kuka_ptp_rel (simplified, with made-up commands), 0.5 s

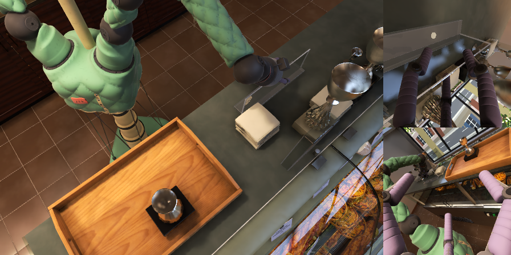R joints 14 -21 20 120 72 75 65, 384 -89 271, 29 95 -7, 95 -30 -12, 102. L joints 52 9 9 86 -65 69 50, 195 762 89, -51 51 -69, -78 7 63, 55. Torso joints 480. Camera 758 556 799, -44 -8 -90, -9 99 -4

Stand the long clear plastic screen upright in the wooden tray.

L: PTP_REL {A1 0.29, A2 0.23, A3 0.04, A4 -0.18, A5 -0.01, A6 -0.20, A7 -0.13}
L: GRIP(15.2)
